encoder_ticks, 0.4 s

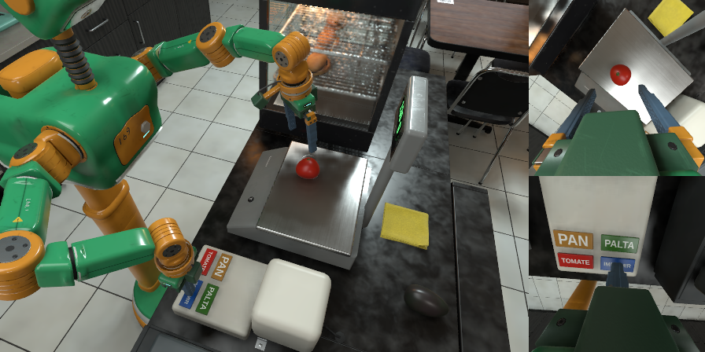R joints 107 57 -121 109 -86 71 -131, 348 -224 61, 0 0 -100, 0 -100 0, 0. L joints 117 5 -112 33 109 -98 71, 491 143 247, 16 14 -98, 73 -69 2, 80. Torso joints 867. Camera 584 -428 767, -20 62 -76, 95 32 1
3267,2694,669,3288,1066,2856,559,0,3377,2105,779,2424,3285,936,2857,80,867

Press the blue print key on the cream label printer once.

3396,2717,749,3313,1179,3017,557,67,3379,2106,779,2426,3286,935,2858,80,867
